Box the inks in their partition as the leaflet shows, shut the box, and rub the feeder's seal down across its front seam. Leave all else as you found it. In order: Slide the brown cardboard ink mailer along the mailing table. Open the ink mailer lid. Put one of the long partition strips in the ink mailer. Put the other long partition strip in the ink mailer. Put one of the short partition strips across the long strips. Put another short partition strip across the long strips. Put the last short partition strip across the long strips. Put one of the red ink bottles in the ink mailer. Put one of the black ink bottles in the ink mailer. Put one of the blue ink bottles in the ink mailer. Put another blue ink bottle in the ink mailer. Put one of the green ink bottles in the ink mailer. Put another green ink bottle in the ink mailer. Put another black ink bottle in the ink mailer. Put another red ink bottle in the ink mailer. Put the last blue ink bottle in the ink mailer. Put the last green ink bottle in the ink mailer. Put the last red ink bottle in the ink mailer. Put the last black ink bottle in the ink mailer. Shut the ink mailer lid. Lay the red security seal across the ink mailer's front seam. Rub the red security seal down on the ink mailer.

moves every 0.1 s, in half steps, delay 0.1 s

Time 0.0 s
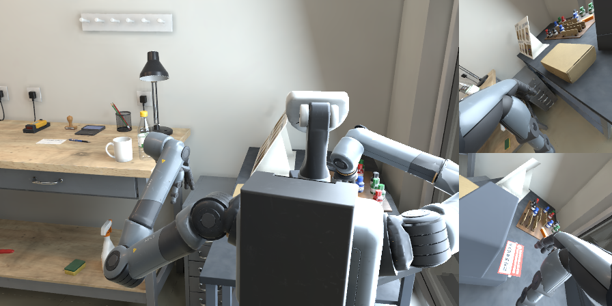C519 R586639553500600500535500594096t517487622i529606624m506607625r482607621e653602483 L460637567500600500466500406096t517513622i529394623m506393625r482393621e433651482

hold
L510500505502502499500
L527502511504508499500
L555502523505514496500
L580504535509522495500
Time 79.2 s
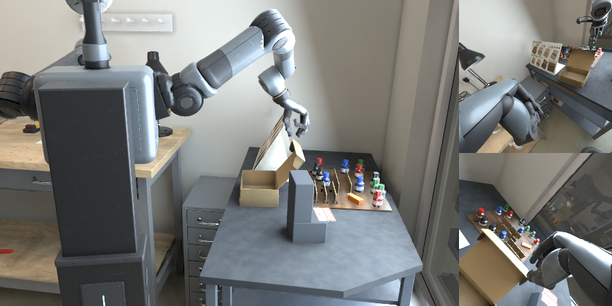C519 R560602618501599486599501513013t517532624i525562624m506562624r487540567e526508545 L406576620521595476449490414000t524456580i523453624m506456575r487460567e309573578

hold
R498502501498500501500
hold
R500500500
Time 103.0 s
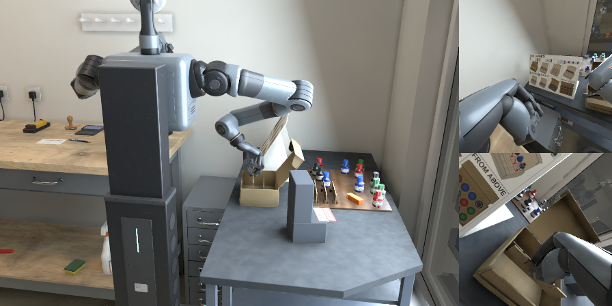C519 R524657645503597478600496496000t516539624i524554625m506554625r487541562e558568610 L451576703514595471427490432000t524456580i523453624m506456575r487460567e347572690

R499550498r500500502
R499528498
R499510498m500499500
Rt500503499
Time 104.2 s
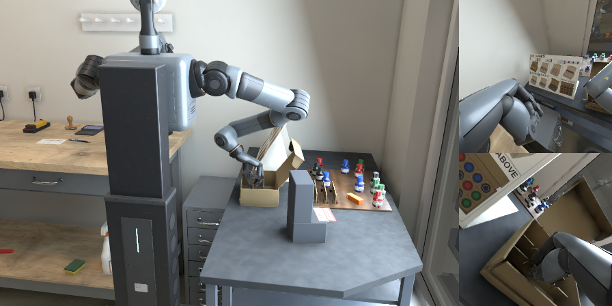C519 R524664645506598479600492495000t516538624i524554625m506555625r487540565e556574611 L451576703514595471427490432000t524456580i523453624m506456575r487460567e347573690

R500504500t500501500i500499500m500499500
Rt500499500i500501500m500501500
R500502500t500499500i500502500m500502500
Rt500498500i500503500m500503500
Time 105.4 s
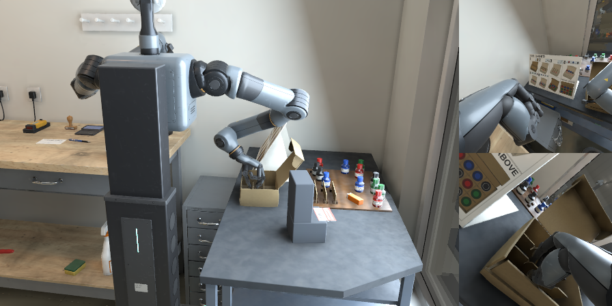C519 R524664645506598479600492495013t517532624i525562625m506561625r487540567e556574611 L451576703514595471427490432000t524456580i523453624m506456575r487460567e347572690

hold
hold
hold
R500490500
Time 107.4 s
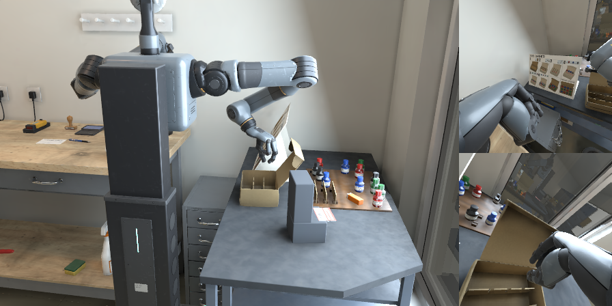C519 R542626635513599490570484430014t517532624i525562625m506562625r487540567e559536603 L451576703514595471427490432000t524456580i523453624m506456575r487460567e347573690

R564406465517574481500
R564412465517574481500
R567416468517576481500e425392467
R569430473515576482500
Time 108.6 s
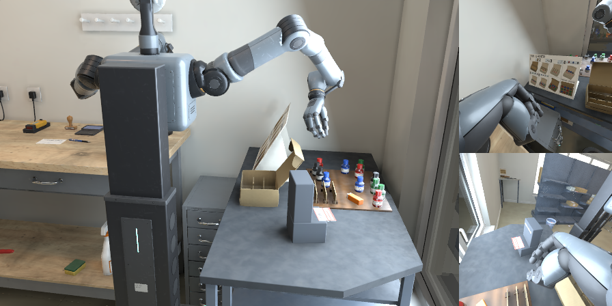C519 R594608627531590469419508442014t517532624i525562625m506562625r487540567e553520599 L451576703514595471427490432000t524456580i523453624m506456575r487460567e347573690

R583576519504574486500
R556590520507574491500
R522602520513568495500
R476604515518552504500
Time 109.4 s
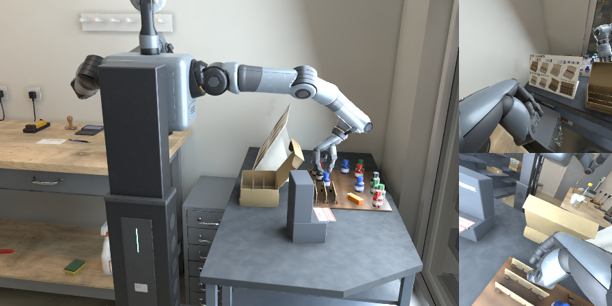C519 R587649633499597476401502512014t517532624i525562625m506562625r487540567e560554599 L451576702514595471427490432000t524456580i523453624m506456575r487460567e347572690

R470552504510504505500
R488528502
R496510501503500501500
hold
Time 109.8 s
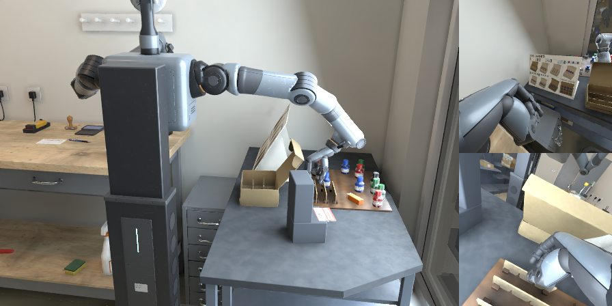C519 R585654633497598479401500513014t517532624i525562625m506562625r487540567e559558598 L451576703514595471427490432000t524456580i523453624m506456575r487460567e347572690

R498498501500500500500
hold
R500500500
hold
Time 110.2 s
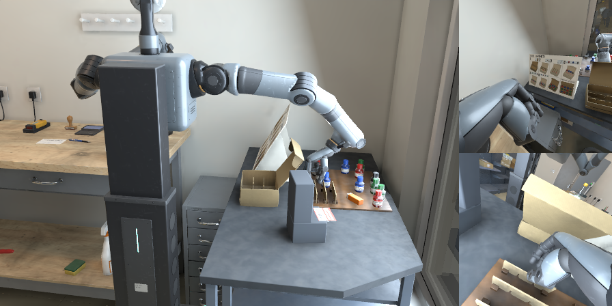C519 R584654633497598479401500514014t517532624i525562625m506562625r487540567e559558598 L451576702514595471427490432000t524456580i523453624m506456575r487460567e347572690

hold
hold
hold
hold
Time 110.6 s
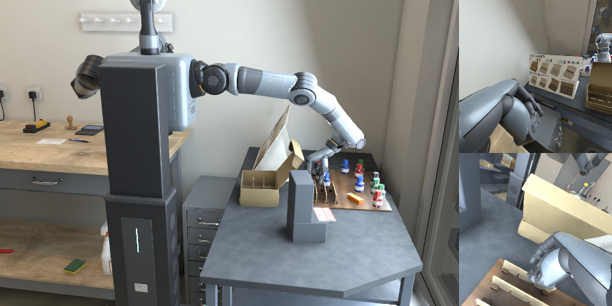C519 R584654633497598479401500513014t517532624i525562625m506562625r487540567e559558598 L451576702514595471427490432000t524456580i523453624m506456575r487460567e347572690

hold
hold
hold
R503516501
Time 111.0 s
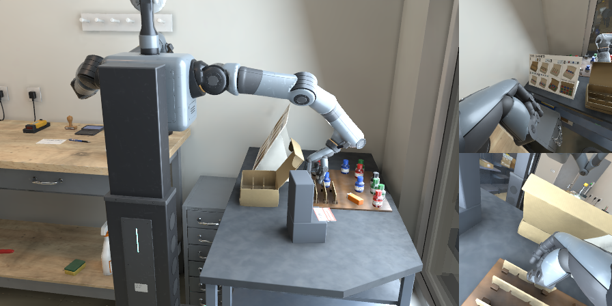C519 R585654633497598479401500513014t517532624i525562625m506562625r487540567e559558598 L451576703514595471427490432000t524456580i523453624m506456575r487460567e347572690

R505534502500498500500
R504540501
R503532501t500505500i500495500m500497500
R500518500t500507500i499493500m500494500
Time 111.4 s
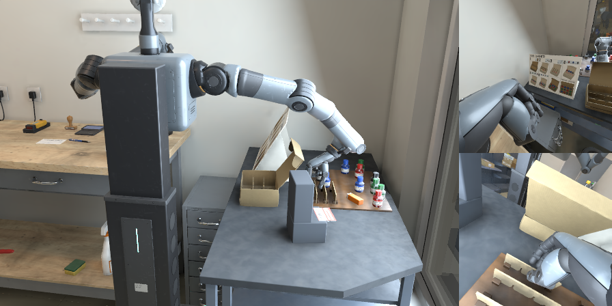C519 R585662634497598479401499513009t517534624i525560625m506561625r487540567e559565600 L451576703514595471427490432000t524456580i523453624m506456575r487460567e347572690

Rt500507499i499493499
Rt500507499i499493499m500494499
Rm500494500
R500488500t500502499i500498499m500499499
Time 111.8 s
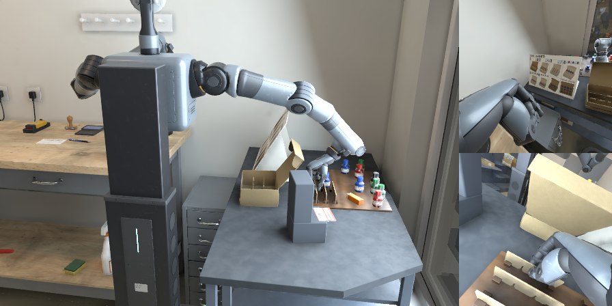C519 R585662633497598479401500513000t517539624i524554625m506555625r487540567e558566600 L451576702514595471427490432000t524456580i523453624m506456575r487460567e347572690

R500472500t501507497i500497498m500498498r500500498
R501448502502500499500m500499498r500500497
R500426506t501507498i500496499m500497499r500500497
R502402523507496502500i500495499r500500497
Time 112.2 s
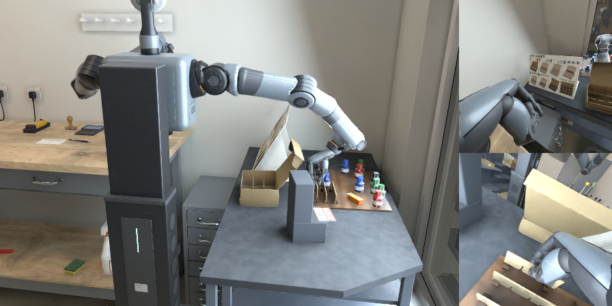C519 R586651634498598480401500513000t517540623i524555625m506555624r487540564e560556598 L451576703514595471427490432000t524456580i523453624m506456575r487460567e347572690

R502388542512492504500
R504382554515490505500r500500497
R505382556515488507500
R507380555515488507500
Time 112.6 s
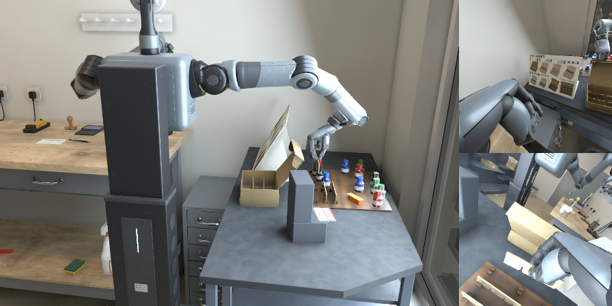C519 R586626645496599490400496505000t517539624i524554625m506555624r487540561e559541599 L451576703514595471427490432000t524456580i523453624m506456575r487460567e347572690

R506382553515490505500t501507498m500498499r500501498
R502382552515490505500
R493384551514486504500
R472398542511478502500
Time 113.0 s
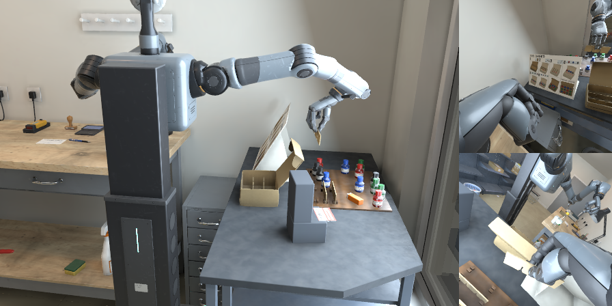C519 R586601657493600501400493495000t517539624i524554625m506555624r487541559e558534601 L451576702514595471427490432000t524456580i523453624m506456575r487460567e347572690

R446422528506472498500
R417460506500466494500
R393498485497464491500e456402495
R382530468493464487500
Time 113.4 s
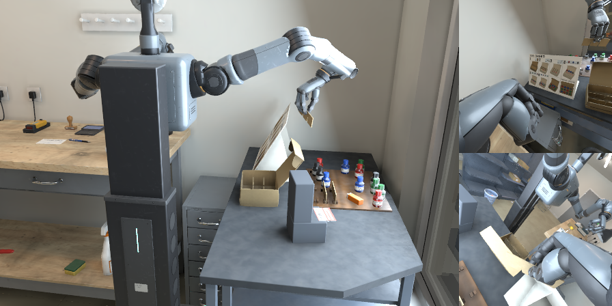C519 R570591659497600500404497471000t517539624i524554625m506555624r487541559e552517601 L451576703514595471427490432000t524456580i523453624m506456575r487460567e347572690

R383548459491464486500
R387558455489464487500
R389564457489464487500
R395572457490460489500
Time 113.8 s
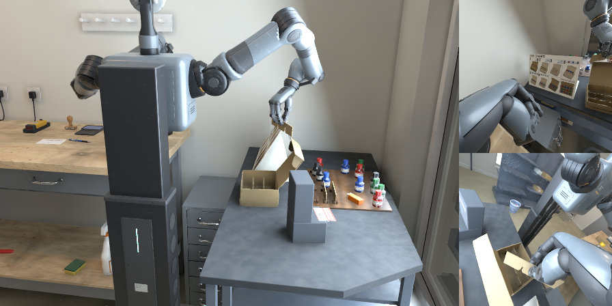C519 R543605649511599493418505443000t517539624i524554625m506555624r487541559e545507600 L451576703514595471427490432000t524456580i523453624m506456575r487460567e347572690

R407578459490456491500
R430584463491454493500
R455590469492456496500
R479598476494456500500e560674483
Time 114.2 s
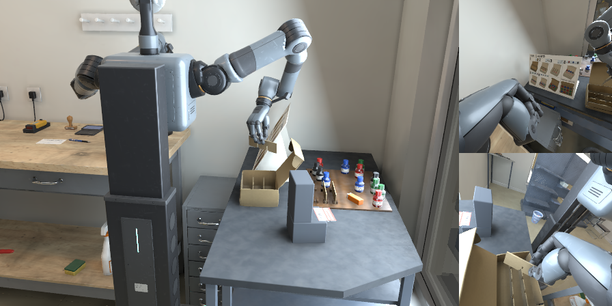C519 R530621641518598491439504421000t517539624i524554625m506555625r487541559e555525602 L451576703514595471427490432000t524456580i523453624m506456575r487460567e347573690

R497608480494454502500e537668491
R502598487496460499500
R499572492496476499500
R499540498498490501500
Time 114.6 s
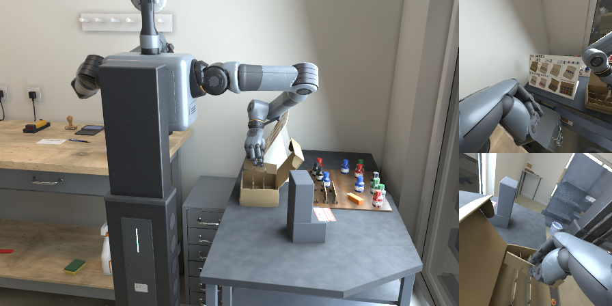C519 R529642638519598492463500407000t517539624i524554625m506555625r487541559e560553601 L451576703514595471427490432000t524456580i523453624m506456575r487460567e347572690

R500514500
hold
R501500497
hold
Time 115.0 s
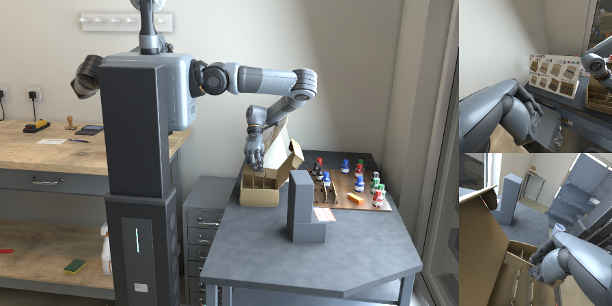C519 R530643638519598492463500407000t517539624i524554625m506555625r487541559e560555601 L451576702514595471427490432000t524456580i523453624m506456575r487460567e347572690

hold
hold
R501516502494504500500t501506498r500501499
R501530502488504502500m500498499r500501500
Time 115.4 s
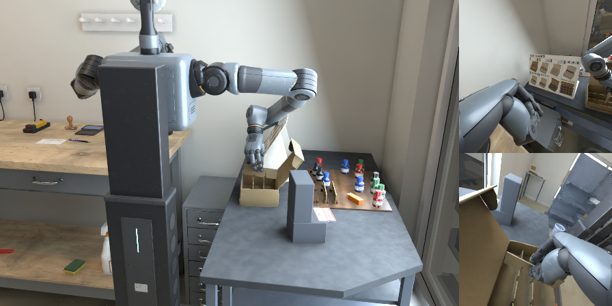C519 R530644638519598490462498407000t517539624i524554625m506555625r487541558e560557602 L451576703514595471427490432000t524456580i523453624m506456575r487460567e347572690

R499532503490490501500t501505498
R498526501496476499500t501505499i500497499r500500501
R497518499500470500500r500499501
R497512499500470500500t501505499m500499500r500499502
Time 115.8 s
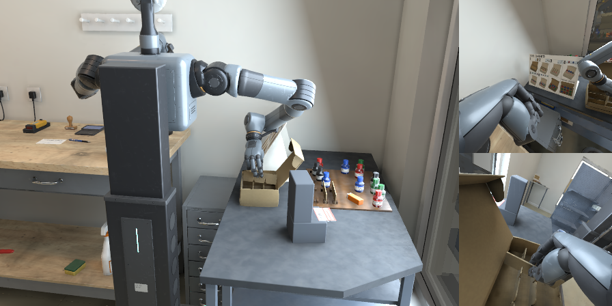C519 R530650638520597488475494403000t517539624i524554625m506555624r487542559e559564604 L451576703514595471427490432000t524456580i523453624m506456575r487460567e347572690

R497510499500474500500
R499510498500480500500
R500518500500488500500m500498499
R500528500500494500500
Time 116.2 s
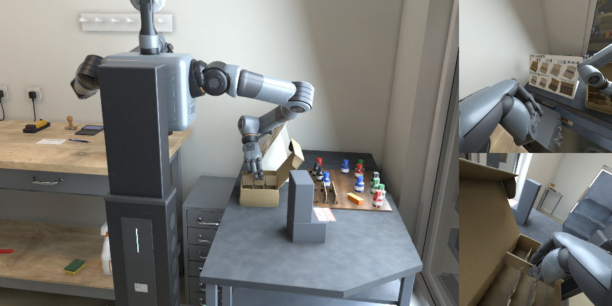C519 R529653638521597491490493401000t517539624i524554625m506555625r487541560e558567606 L451576703514595471427490432000t524456580i523453624m506456575r487460567e347572690

R500530500t501504499
R500526500
R500524500
R499524498
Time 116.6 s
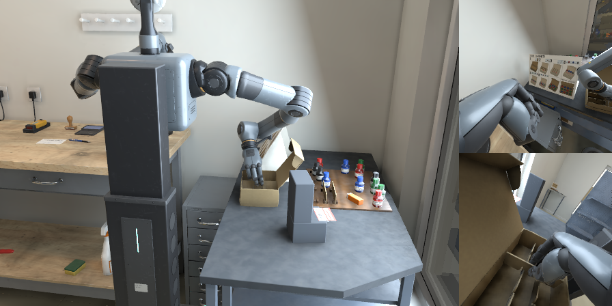C519 R529660638521597491491493401000t517539624i524554625m506555624r487541560e557571607 L451576703514595471427490432000t524456580i523453624m506456575r487460567e347572690

R500524500
R500524500
R500516500
hold
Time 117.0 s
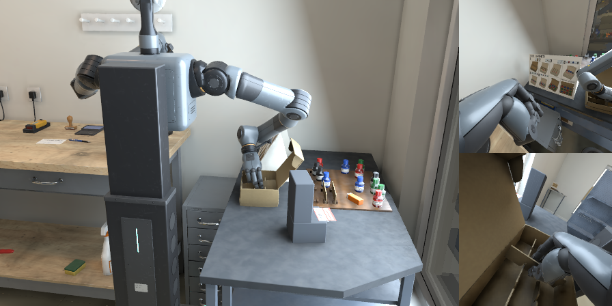C519 R530663638521597491491493401000t517539624i524554625m506555624r487541560e557574607 L451576702514595471427490432000t524456580i523453624m506456575r487460567e347572690

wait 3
Rt500508497i500495498m500498499
R500502500t501512496i499493498m500496498r500501499
R500502500502500506500t501512496r500501498
R502504499502500512500i499493497r500501497
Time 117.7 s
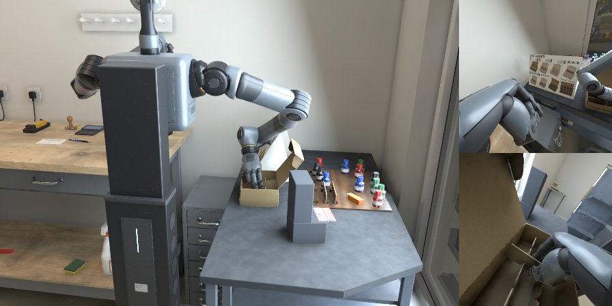C519 R530663638520598492491494401000t517540623i524554625m506555624r487542560e557573607 L451576703514595471427490432000t524456580i523453624m506456575r487460567e347572690

R504504499501500515500
R504504501501500515500m500496498r500501498
R504506499501500515500
R504508499501500515500
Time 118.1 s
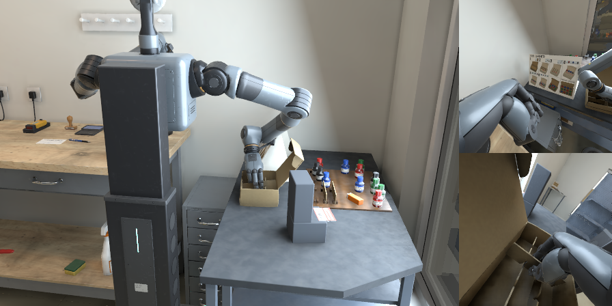C519 R530664638510599493492493401000t517540623i524554625m506555624r486543557e557571605 L451576702514595471427490432000t524456580i523453624m506456575r487460567e347572690

R502514499500500511500
R502520499500500506500
R500522500
R500522500
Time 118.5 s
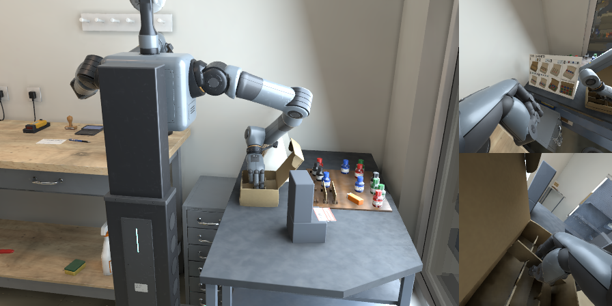C519 R530666638505600493492493401000t517540623i524554625m506554624r486543557e557572605 L451576702514595471427490432000t524456580i523453624m506456575r487460567e347572690

hold
hold
hold
hold
hold
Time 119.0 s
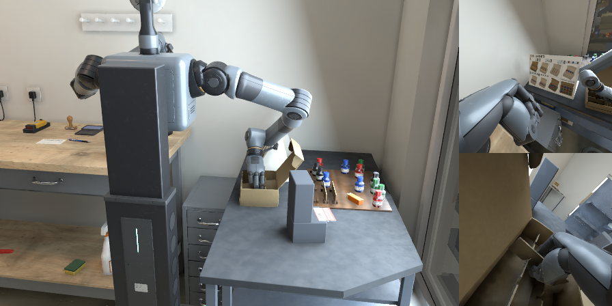C519 R530667638504600493492493401000t517538624i524554625m506555624r486543556e557572605 L451576702514595471427490432000t524456580i523453624m506456575r487460567e347572690

Rt501506498i500497499m500498499
Rt500499500i500499500m500499500
Ri500501500m500501500
Rt500499500i500502500m500502500
Rt500499500i500502500m500503500
Rt500498500i500503500m500503500
Rt500494500i501506500m500505500r500499502
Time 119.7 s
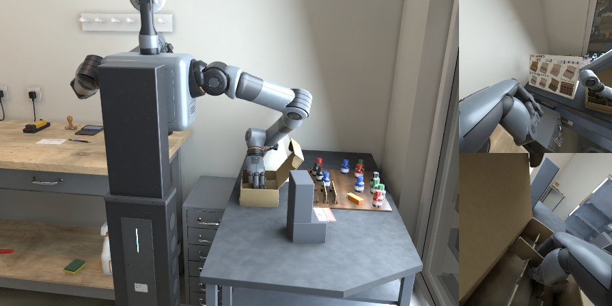C519 R530667638504600493492493401004t517537624i524556625m506558624r486543556e557572605 L451576702514595471427490432000t524456580i523453624m506456575r487460567e347572690

Rr500498508
Rr500497511
Rr500499510
Rr500499508
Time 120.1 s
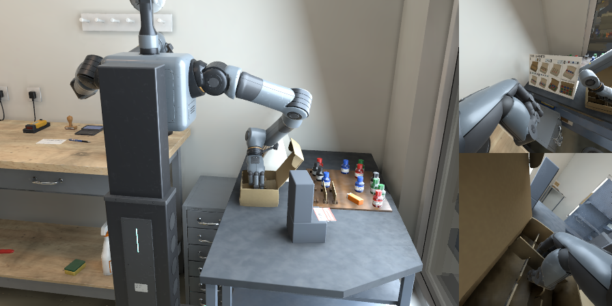C519 R529666639503600493492493401013t516532624i525562625m506561624r487540561e557572605 L451576702514595471427490432000t524456580i523453624m506456575r487460567e347572690

R503512497r500500508
Rr500500509
Rr500501510
R502504495r500501510
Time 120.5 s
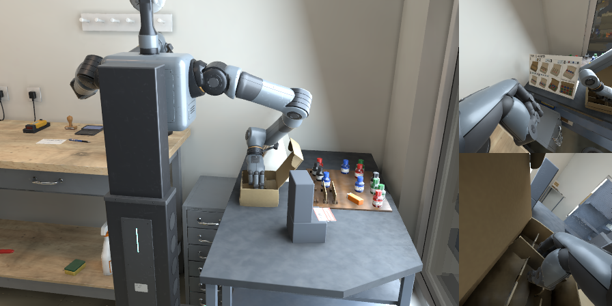C519 R529666639503600493492493401013t516532624i525562625m506561624r487539566e557572605 L451576703514595471427490432000t524456580i523453624m506456575r487460567e347572690

R502486495r500502510
R507466495500500489500r500503508
R510450499500500481500r500501501
R519446500498500477500r500500494
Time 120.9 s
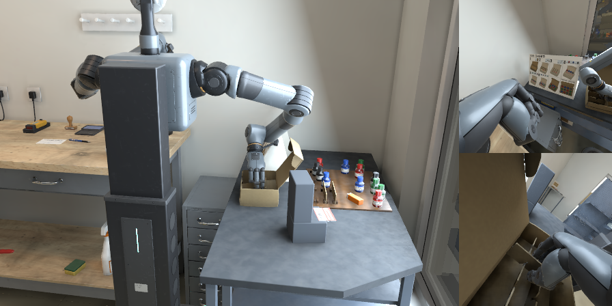C519 R531660638510599492491493401013t516532624i525562625m506561624r487541575e558568605 L452576702514595471427490432000t524456580i523453624m506456575r487460567e347572690

R529456498499500479500r500500493
R539468497499500485500t500506500i499494500m500496501r500500495
R543482495
R533492497t500506500i499494500m500495500
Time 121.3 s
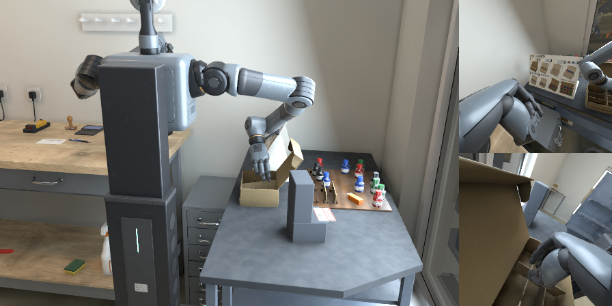C519 R540652637520598492491494401005t517536624i524557625m506558625r487541567e560560604 L451576703514595471427490432000t524456580i523453624m506456575r487460567e347572690

R516496498t500505500i499494500m500494500
Rt500505500m500494500
R498500501t500501499i500497499m500499499
R498506501t501508498i500495498m500496498r500500498
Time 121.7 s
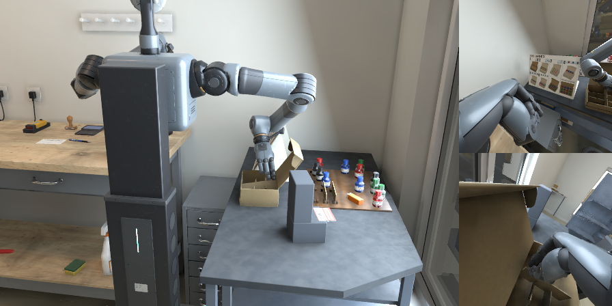C519 R541652637520598492491494401000t516540624i524552625m506553624r487541567e560559604 L451576703514595471427490432000t524456580i523453624m506456575r487460567e347572690

R500514500t502516494i499491496m500493496r500500497
R500516500t502517494r500500497
R500516500t501507497i500495498m500498499r500500497
R500514500t501502499i500497499m500500501r500500497
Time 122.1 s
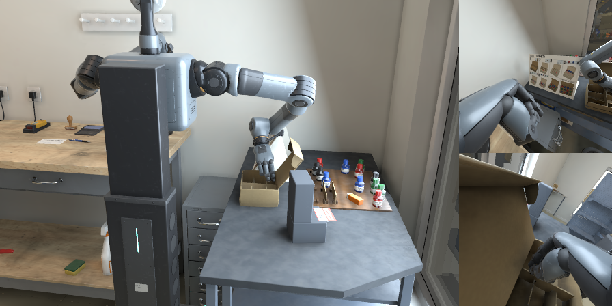C519 R541655637520598492491494401000t516543623i524552625m506551623r487541564e559562604 L451576703514595471427490432000t524456580i523453624m506456575r487460567e347572690

R500512500i500498499r500500497
R500510500t501502499r500500497
Rr500501498
Rr500501500
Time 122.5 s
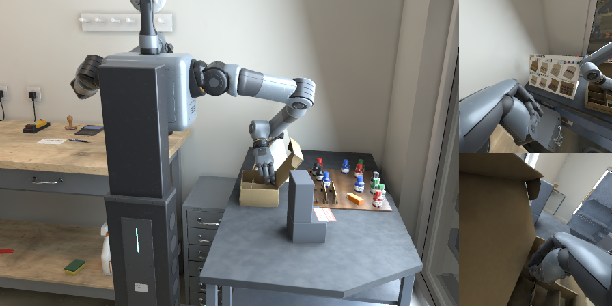C519 R541657638520598492491494401000t516541623i524552625m506551624r487541560e559563604 L451576703514595471427490432000t524456580i523453624m506456575r487460567e347572690

Rr500500501
hold
hold
R484496502
R467494503
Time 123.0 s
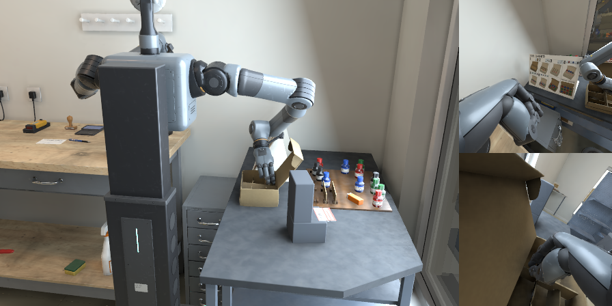C519 R541657638520598492491494401000t516541623i524552624m506551624r487541561e559563604 L451576703514595471427490432000t524456580i523453624m506456575r487460567e347572690

R461494503498500501500
R459496504
R465502504
R473512503
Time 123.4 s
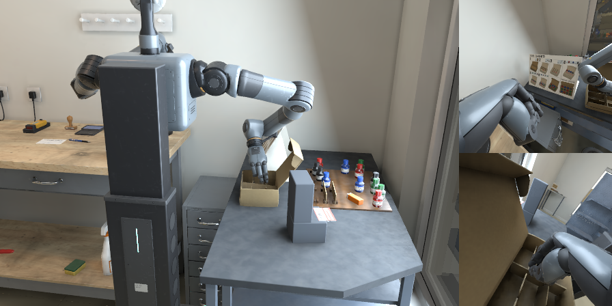C519 R532656638520598491491493401000t516541623i524552624m506551624r487541561e558568606 L451576703514595471427490432000t524456580i523453624m506456575r487460567e347572690

R485516501
R493518498m500501500
R499516498
R500514500
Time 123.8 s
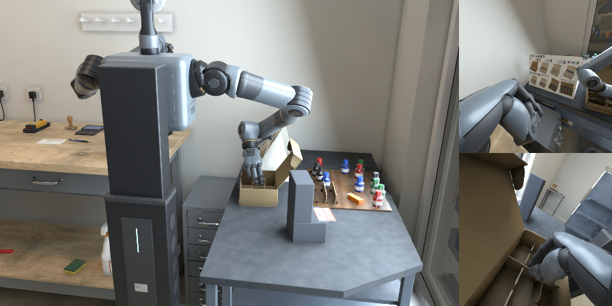C519 R530658638520598491491493401000t516541623i524552624m506550623r487541561e558571607 L451576703514595471427490432000t524456580i523453624m506456575r487460567e347572690

hold
hold
R500510500500498500500m500503503
hold
